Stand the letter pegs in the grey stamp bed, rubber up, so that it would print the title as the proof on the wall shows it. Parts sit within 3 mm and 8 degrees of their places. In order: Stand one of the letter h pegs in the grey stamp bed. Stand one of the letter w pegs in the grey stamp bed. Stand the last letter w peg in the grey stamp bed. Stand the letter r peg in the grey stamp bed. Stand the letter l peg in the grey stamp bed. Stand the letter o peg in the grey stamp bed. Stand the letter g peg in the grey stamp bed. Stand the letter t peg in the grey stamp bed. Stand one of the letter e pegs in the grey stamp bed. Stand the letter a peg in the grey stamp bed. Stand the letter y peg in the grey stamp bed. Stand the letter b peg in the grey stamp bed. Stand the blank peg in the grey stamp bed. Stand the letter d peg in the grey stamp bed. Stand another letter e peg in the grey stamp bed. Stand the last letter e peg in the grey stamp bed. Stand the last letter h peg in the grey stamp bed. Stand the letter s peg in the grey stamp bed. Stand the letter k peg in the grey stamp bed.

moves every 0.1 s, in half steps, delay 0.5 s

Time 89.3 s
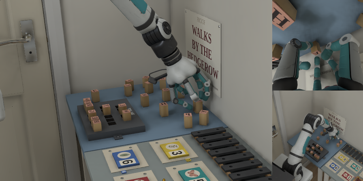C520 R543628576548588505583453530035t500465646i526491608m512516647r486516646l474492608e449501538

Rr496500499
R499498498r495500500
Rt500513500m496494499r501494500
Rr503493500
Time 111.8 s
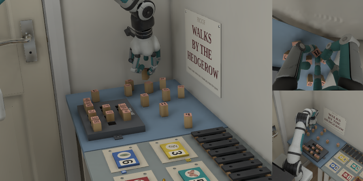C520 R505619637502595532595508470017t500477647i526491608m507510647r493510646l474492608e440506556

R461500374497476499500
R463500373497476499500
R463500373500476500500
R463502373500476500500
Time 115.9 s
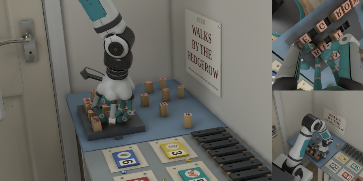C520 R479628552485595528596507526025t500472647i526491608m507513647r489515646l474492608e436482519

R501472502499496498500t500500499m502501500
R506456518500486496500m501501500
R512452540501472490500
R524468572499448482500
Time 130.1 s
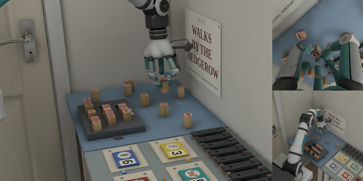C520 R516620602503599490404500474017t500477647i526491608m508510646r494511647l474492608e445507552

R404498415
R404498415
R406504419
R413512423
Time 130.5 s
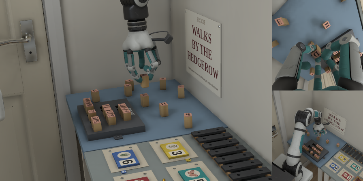C520 R498612587504599490404501474017t500477647i526491608m508510646r494511647l474492608e432488541

R433520442
R457526463
R480522482
R493514492
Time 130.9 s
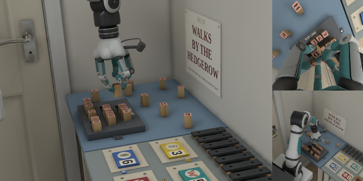C520 R477612569504599490403501474017t500477647i526491608m508510646r494511647l474492608e419476530

hold
R501500497
hold
hold
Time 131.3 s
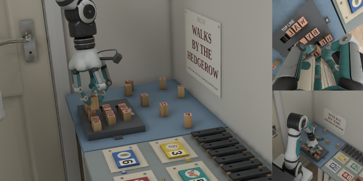C520 R463616556503599490403501474017t500477647i526491608m508510646r494511647l474492608e412472525

R499504498504504500500
R501510497509506499500
R501518497
R499524498503502498500
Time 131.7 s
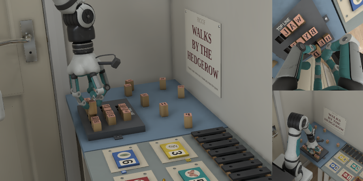C520 R462618555503599489403500474017t500477647i526491608m508510646r494511647l474492608e413473525

R499526498
R498524497
R498520497
R499518498
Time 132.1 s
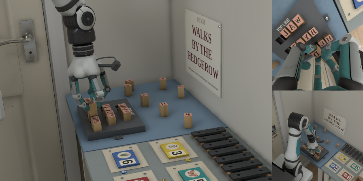C520 R462620555503600493403501477017t500477647i526491608m508510646r494511647l474492608e414473525

R501514497
R499510498
R499504498
hold
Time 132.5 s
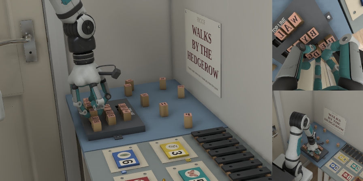C520 R462626555503600494403502478017t500477647i526491608m508510646r494511647l474492608e418475528

hold
Rt500492500m503504500r497504500
Rt500487499m504506500r496506500
Rt500487498m504506500r496506500
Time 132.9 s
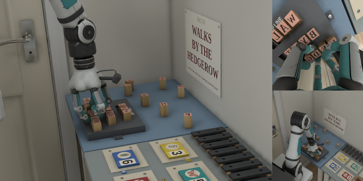C520 R462629556504600494403502478017t500477647i526491608m508510646r494511647l474492608e421477530

Rt500494500
Rt500501501m500500501r499500500
Rt500507503m499498500r501498500
R501500497t500511502
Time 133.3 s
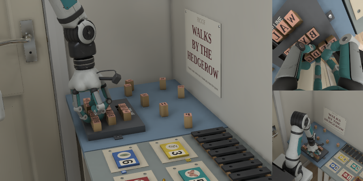C520 R462629556504600494403502478021t500474646i526491608m509512646r493512647l474492608e421477530

Rt500506501
Rt500499500r499500500
Rt500496499r499500500
hold
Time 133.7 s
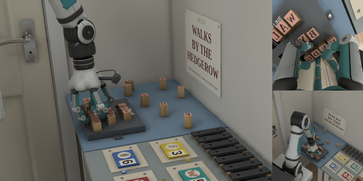C520 R462629556504600494403502478033t500467645i526491608m512516646r490516647l474492608e421477530

hold
R499488498m500501500
R499476498
R499464498
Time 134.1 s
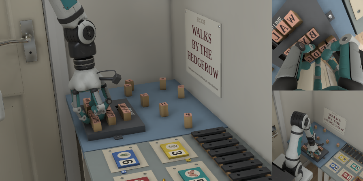C520 R462629555504600494403502478026t500474647i526491608m511514646r490514647l474492608e421477530

R499460503501504502500
R499472526503520501500
R496490553503538498500
R495498586503560498500
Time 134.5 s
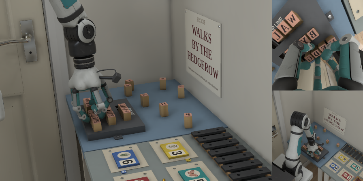C520 R462627556504600494403502478027t500472647i526491608m511515646r490514647l474492608e420476530

R494498612506578499500
R494498624507586500500
R494498624507590500500
R494498624507590500500
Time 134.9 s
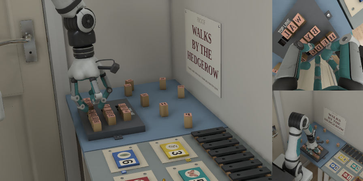C520 R462621560503600495401502488027t500472646i526491608m511515646r490514647l474492608e416474527

R492500621505586501500
R494504601505572501500
R495506575505556501500
R497506541503532501500
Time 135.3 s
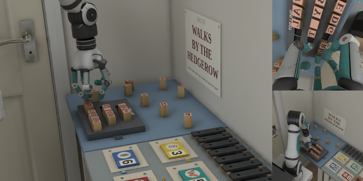C520 R461621585501600497411503545027t500472646i526491608m511515646r490514647l474492608e417478537

R498504513502512499500
R500500500
hold
R499498498501500502500
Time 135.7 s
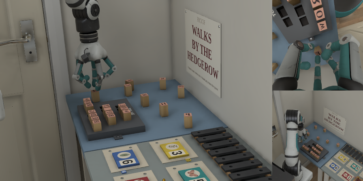C520 R460622609500600499451501587027t500472646i526491608m511515646r490514647l474492608e419485550

hold
hold
R498506497
R498516497499498498500
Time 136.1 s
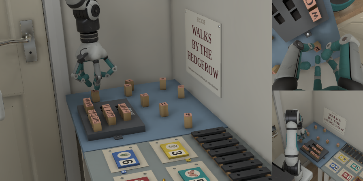C520 R459623613500600500460500592027t500472646i526491608m511515646r490514647l474492608e419488553

R499526498
R499528498
R499522498
R498516497
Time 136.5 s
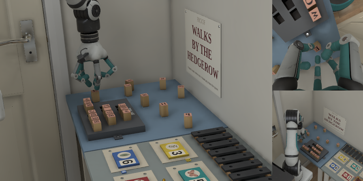C520 R459623613499600500460499592027t500472646i526491608m511515646r490514647l474492608e420488553

hold
R499500498
hold
hold
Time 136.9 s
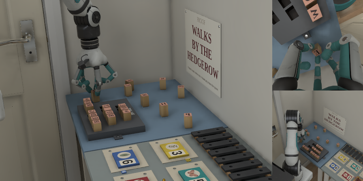C520 R459629613500600500459500591027t500472646i526491608m511515646r490514647l474492608e421490556

Rt500506500m496494500r503495500
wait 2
Rt500503500
Rt500504499m498496499r503496498
Rt500506498m497495498r504495497
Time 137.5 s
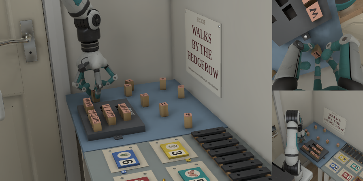C520 R459631613500600500459500591027t500472646i526491608m511515646r490514647l474492608e422492557

Rt500507498m497494497r504494497
Rt500508497m497493496r504494496
Rt500509496r504493496
Rt500510495m496492495r504493495
hold
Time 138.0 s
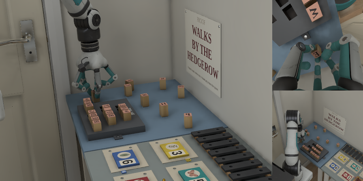C520 R459631613500600500459500591018t500476647i526491608m508511647r492511647l474492608e422492557

hold
R499484498
R498468497502498499500
R498442485502488499500
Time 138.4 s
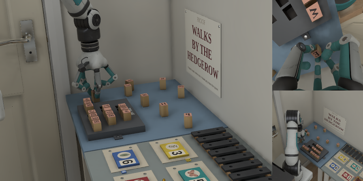C520 R459631613500600500459500591017t500477648i526491608m507510647r493510647l474492608e422492557

R499426466500474500500
R497428437500448500500
R499444412499424498500
R499468401497414499500
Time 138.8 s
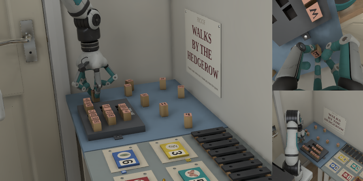C520 R459630613500600500459500591016t500477647i526491608m507510647r493510646l474492608e421491556

R498488402498412501500
R498500406498414501500
R499504408499416498500
R498508410499420498500
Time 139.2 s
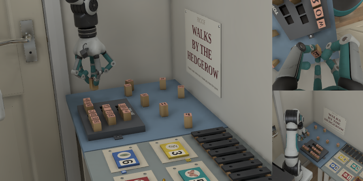C520 R459616606500600501440500580016t500477647i526491608m507510647r493510646l474492608e416482546

R499518427497434499500
R499528447498454501500
R498524473500476500500
R498512489
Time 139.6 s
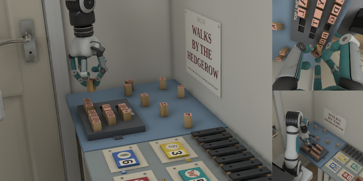C520 R459612585500600500404500527016t500477647i526491608m507510647r493510646l474492608e412475533

R498504497499498498500
hold
hold
hold
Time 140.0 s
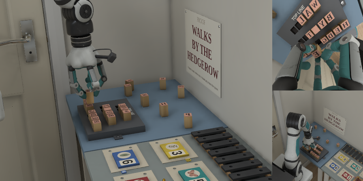C520 R459615570501600500402501482016t500477647i526491608m507510647r493510646l474492608e412473528

R499504498
R499512498501500497500
R499518498500500496500
R499522498
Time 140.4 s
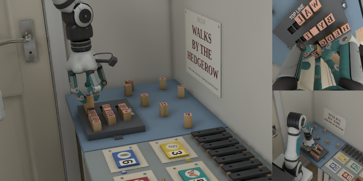C520 R459618568501600500403501475016t500477647i526491608m507510647r493510646l474492608e413473528

R499526498
R499524498
R499520498
R499516498
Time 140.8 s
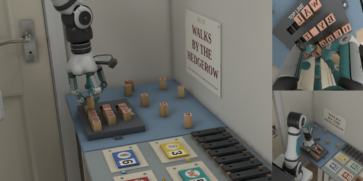C520 R459620568502600500403502475016t500477647i526491608m507510647r493510646l474492608e414474529

R499514498
R499512498
hold
hold
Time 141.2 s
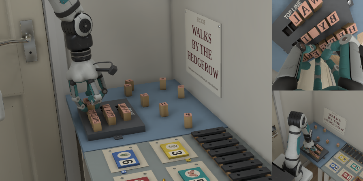C520 R459625569503600499403503475016t500477647i526491608m507510647r493510646l474492608e417476532

hold
Rt500492500m503504500r496506500
Rt500487499m504506500
Rt500488498m504506500r496506500
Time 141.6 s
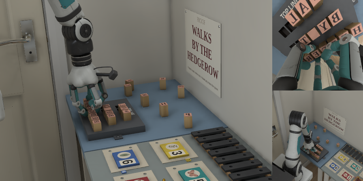C520 R459629569503600500403503475016t500477647i526491608m507510647r493510646l474492608e420478535

Rt500494500r497504500
Rt500500502m500500501r499501500
Rt500505503r500499500
Rt500510502m499498500
Rt500511501
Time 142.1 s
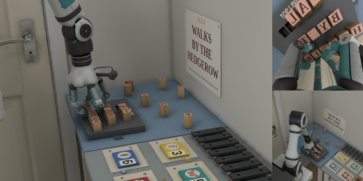C520 R459629569503600500403503475028t500469646i526491608m510513646r490514646l474492608e420478535

Rt500504499
Rt500497499
Rt500490497r500500501
Rt500493499
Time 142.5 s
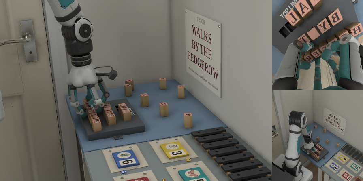C520 R459629569503600500403503475030t500470648i526491608m511515647r489516646l474492608e419478535

R499496498t500498500
R499486498t500502501m500501500
R501472497
R501454497
